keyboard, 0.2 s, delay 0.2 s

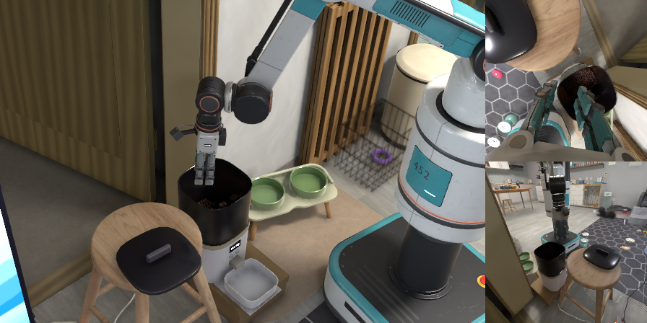R -30 1284 1351, -5 100 -2, -5 1 100, 43. Camera 1851, 4 68 74, 100 -6 0

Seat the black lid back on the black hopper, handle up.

> a19 r1 s43 q8 j1
